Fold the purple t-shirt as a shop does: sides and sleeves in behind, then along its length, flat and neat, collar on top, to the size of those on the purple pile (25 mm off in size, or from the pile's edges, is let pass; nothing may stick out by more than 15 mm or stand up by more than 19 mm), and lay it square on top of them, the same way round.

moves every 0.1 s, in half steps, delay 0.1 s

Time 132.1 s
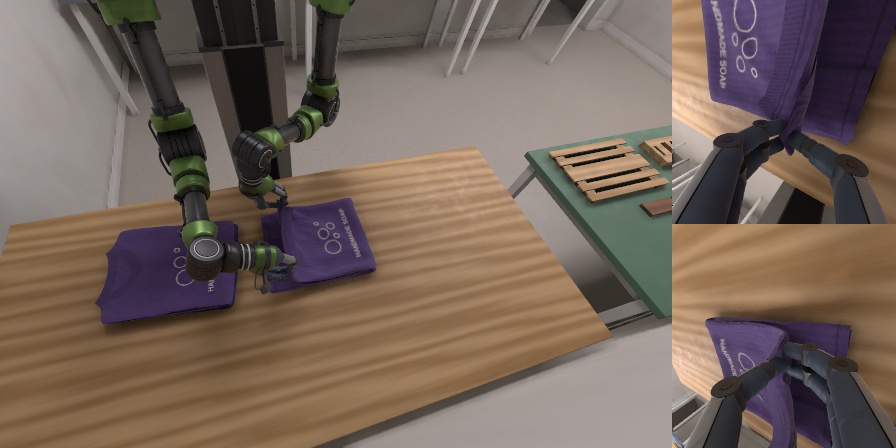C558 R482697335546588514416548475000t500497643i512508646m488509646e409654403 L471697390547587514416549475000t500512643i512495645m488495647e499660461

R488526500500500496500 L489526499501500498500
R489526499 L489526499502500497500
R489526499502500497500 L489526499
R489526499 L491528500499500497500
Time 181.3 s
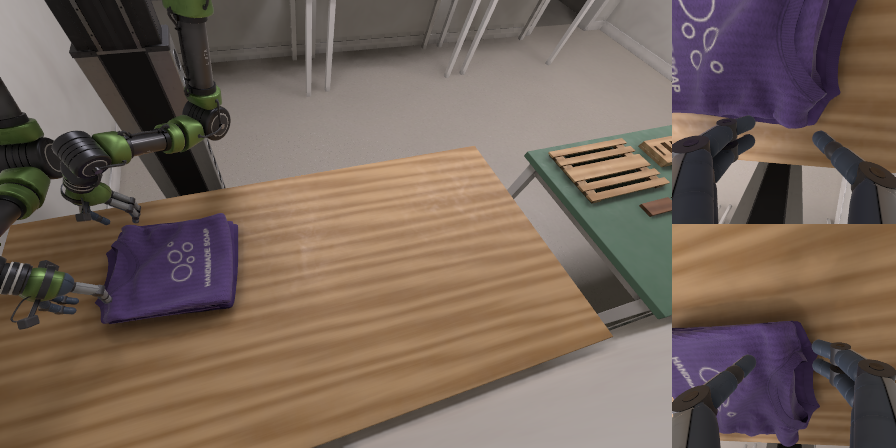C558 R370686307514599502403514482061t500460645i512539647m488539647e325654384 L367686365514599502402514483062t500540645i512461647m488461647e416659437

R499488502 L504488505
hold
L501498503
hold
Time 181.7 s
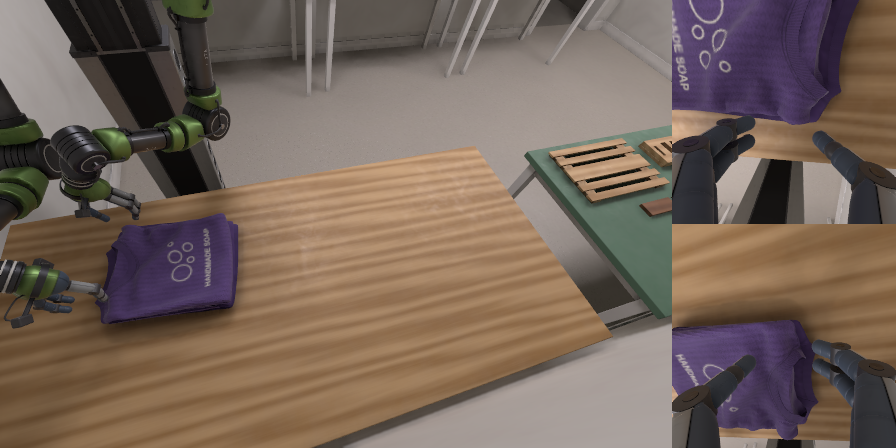C558 R370684307514599502403514482061t500460645i512539647m488539647e325654383 L368684365514599502402514483062t500540645i512461647m488461647e416659437

hold
R503500499502500501500 L510498499
R505504496 L524496495
R507506492503500504500 L542494487501500503500
R509508489504500505500 L556492481
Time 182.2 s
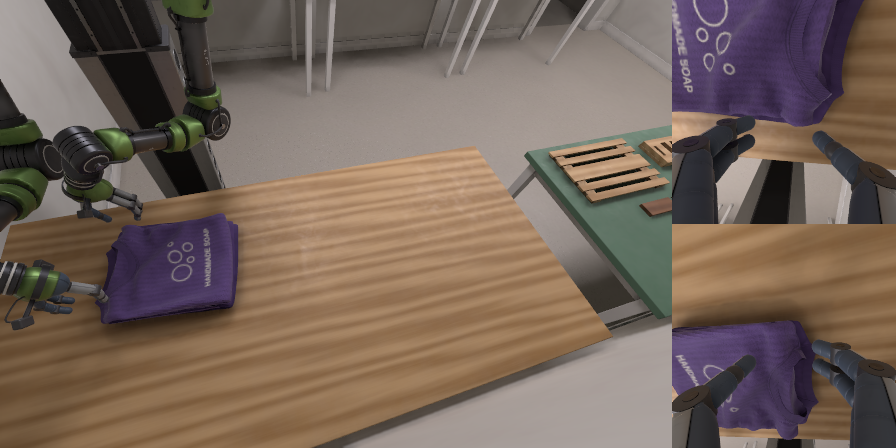C558 R370684306514599503403514482061t500460645i512539647m488539647e326654383 L371683364514599502402514483062t500540645i512461647m488461647e416659437

R513510485506500506500 L572490474500500504500
R515512481506500506500 L583490466
R516514479508498507500 L589492460498498503500
R514514478508498507500 L588494458498498503500
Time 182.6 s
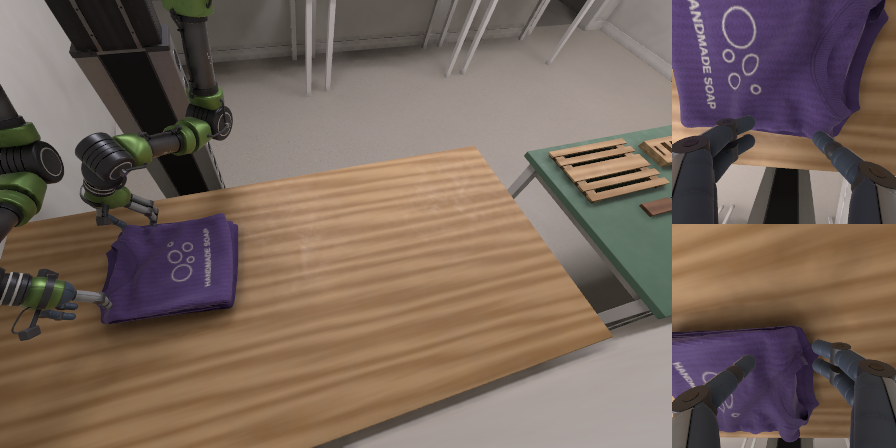C558 R373686303510599507402511483061t500460645i512539647m488539647e327652378 L384682359511599502402511483062t500540645i512461647m488461647e418660437

R514514478508500507500 L587496455498500503500
R514514478506500506500 L586496452498500503500
R514514478507500504500 L586498449500500504500
R514514478507498504500 L585498447
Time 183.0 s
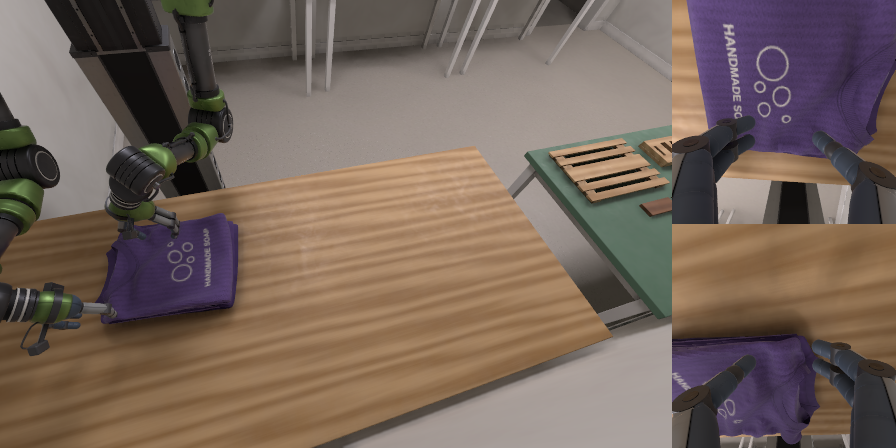C558 R376690298506599513402508483061t500460645i512539647m488539647e331647370 L402681349507600501402507482062t500540645i512461647m488461647e421659430

R514512478506498506500 L582500443503500504500
R515512481506500506500 L581502442503500504500
R515514481506500506500 L579506441504500505500
R515512481506500506500 L577510440504500505500
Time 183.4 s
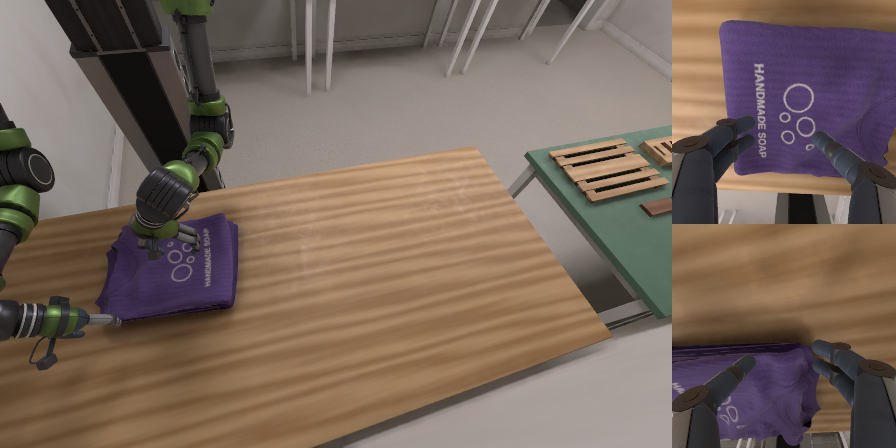C558 R378692295503599517402506482061t500460645i512539647m488539647e333644365 L415682339505600503402505482062t500540645i512461647m488461647e424657423

R513512480506498506500 L575512439504500505500
R513512482506498506500 L574514438503498504500
R513512482506500506500 L573516435503498504500
R513512482506500506500 L570518436503500504500
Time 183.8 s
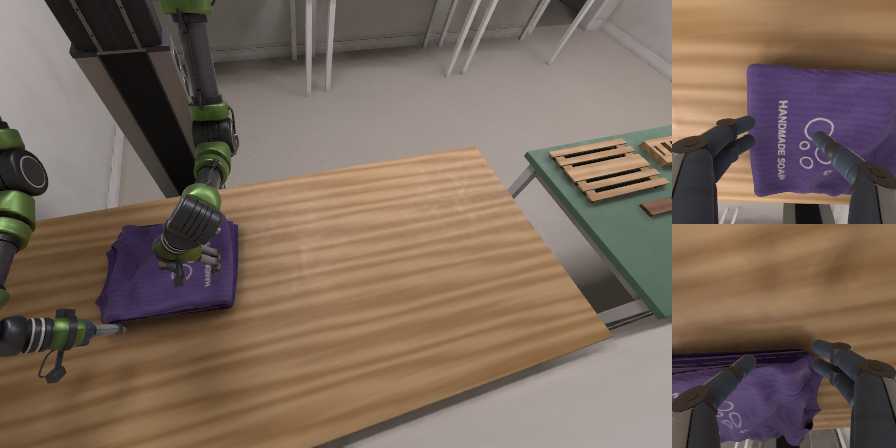C558 R380695291499598521402503482061t500460645i512539647m488539647e336639359 L429684328501600506402502482062t500540645i512461647m488461647e429652411

R511510485504500505500 L560516442503500504500
R509508489505500503500 L551514450
R507506492503500502500 L538510464502500501500
R503502495 L526506473
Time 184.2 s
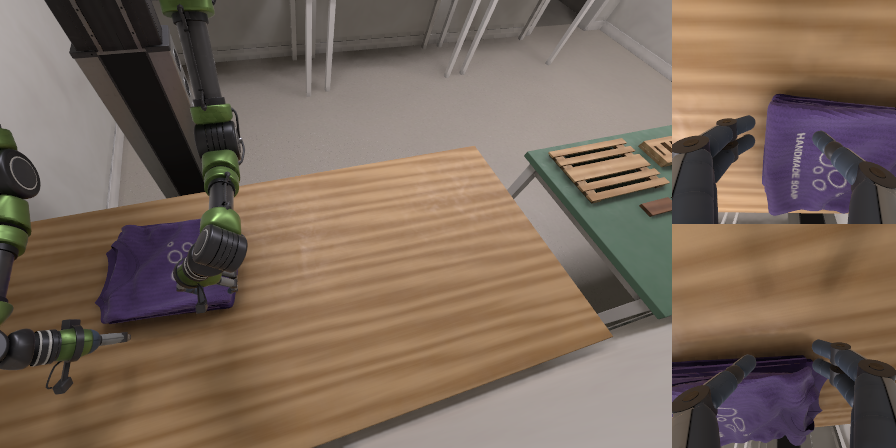C558 R382697288496597525402501482061t500460645i512539647m488539647e339633353 L440688317499600508402500481062t500540645i512461647m488461647e435646400

R501500498 L515502485
hold
hold
hold
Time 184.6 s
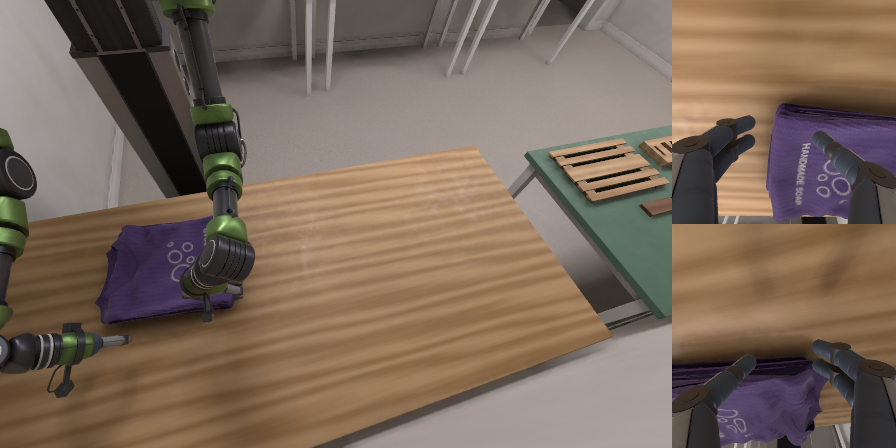C558 R383697287496597525402500482061t500460645i512539647m488539647e340630351 L442688314499600509402501482062t500540645i512461647m488461647e437642396

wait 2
R500494504498500499500t500508500i500492500m500492500 L495502504t500492500i500508500m500508500
R500490509495500497500t500512500i500488500m500488500 L493504508497500501500t500488500i500512500m500512500
R503488515489500491500t500512500i500488500m500488500 L489506512496500500500t500488500i500512500m500512500
R506484522486500488500t500512500i500488500m500488500 L487508515494500499500t500488500i500512500m500513500
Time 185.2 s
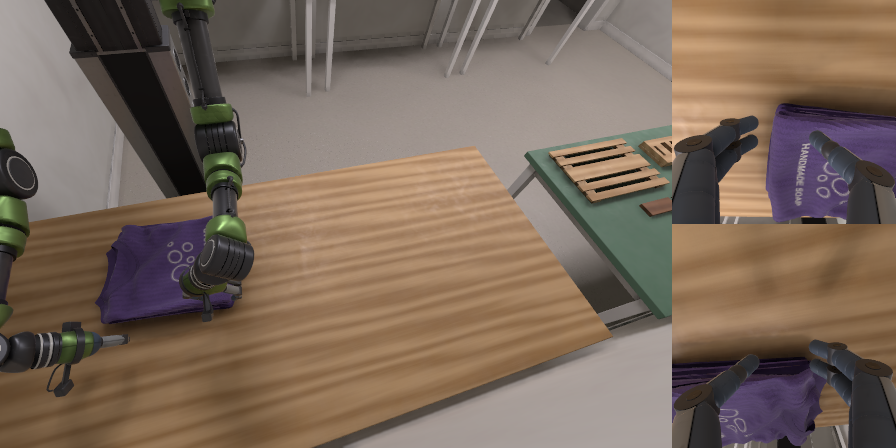C558 R383697287496597524402501482050t500466646i512533647m488533647e339632352 L442689314499600508402500482051t500534646i512466647m488466647e437643397

R510484531481502485500t500512500i500488500m500488500 L485512519494500499500t500488500i500512500m500513500
R513484537479502484500t500506500i500495500m500495500 L485516519491500500500t500489500i500512500m500512500
R518488542478502483500t500509497i500493498m500493498 L487518515491500500500t500492498i500507499m500507498
R521490544480500482500t500503500i500496500m500496500 L490516513492500498500t500497500i500503500m500504500
